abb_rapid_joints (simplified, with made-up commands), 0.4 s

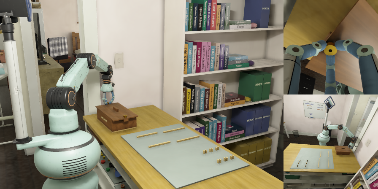R joints 39 59 53 4 64 130, 516 -424 919, 0 0 -100, -99 -16 0, 19, tips 0 -17 147, 15 9 146, -15 8 146. Torso joints 304. Base. Camera -1493 242 1586, 87 -41 -28, -43 -90 -1
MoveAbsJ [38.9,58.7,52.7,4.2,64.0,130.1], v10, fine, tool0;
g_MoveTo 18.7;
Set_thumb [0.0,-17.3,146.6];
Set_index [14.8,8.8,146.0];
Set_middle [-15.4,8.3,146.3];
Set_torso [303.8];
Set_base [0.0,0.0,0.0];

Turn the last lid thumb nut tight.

MoveAbsJ [38.9,58.6,52.8,4.2,63.9,162.9], v10, fine, tool0;
g_MoveTo 25.0;
Set_thumb [0.0,-21.8,146.7];
Set_index [18.6,10.8,146.3];
Set_middle [-19.1,10.3,146.6];
Set_base [-0.1,0.0,0.0];
